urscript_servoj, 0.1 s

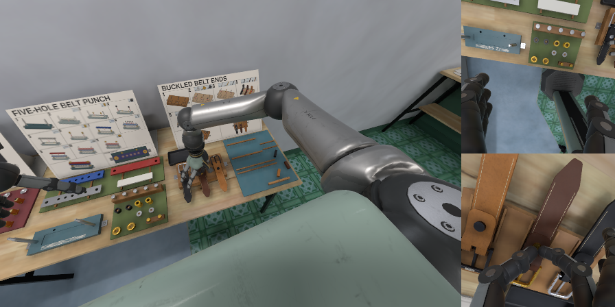R joints 81 15 -101 86 -74 -7 46, 509 -31 56, -1 4 -100, -42 91 4, 0, tips 0 -10 144, 23 89 139, 0 7 145, -23 90 138. L joints 153 60 -135 127 -84 29 -123, 399 339 346, 0 0 -100, 0 -100 0, 126, tips 0 76 145, 23 -74 147, 0 -74 147, -23 -74 147. Torso joints 784. Base. Head -22 54. Camera 123 -26 701, 54 -22 -81, -37 -93 0
servoj([1.4104, 0.2654, -1.7604, 1.5062, -1.2959, -0.1193, 0.7998]) # right
rq_move(255) # right
set_thumb([0.000, -0.010, 0.144]) # right
set_index([0.023, 0.089, 0.139]) # right
set_middle([0.000, 0.007, 0.145]) # right
set_ring([-0.023, 0.090, 0.138]) # right
servoj([2.6734, 1.0554, -2.3644, 2.2239, -1.4680, 0.5054, -2.1532]) # left
rq_move(0) # left
set_thumb([0.000, 0.076, 0.145]) # left
set_index([0.023, -0.074, 0.147]) # left
set_middle([0.000, -0.074, 0.147]) # left
set_ring([-0.023, -0.074, 0.147]) # left
set_torso([0.784])
set_base([0.000, 0.000, 0.0000])
set_head([-0.3837, 0.9427])

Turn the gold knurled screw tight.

servoj([1.3720, 0.2813, -1.7238, 1.5171, -1.3015, -0.1701, 1.2849]) # right
set_thumb([0.000, -0.009, 0.144]) # right
set_index([0.023, 0.090, 0.139]) # right
set_middle([0.000, 0.006, 0.144]) # right
servoj([2.6665, 1.0581, -2.3675, 2.2269, -1.4618, 0.4960, -2.1504]) # left
set_torso([0.788])
set_base([0.000, 0.000, 0.0003])
set_head([-0.3813, 0.9440])
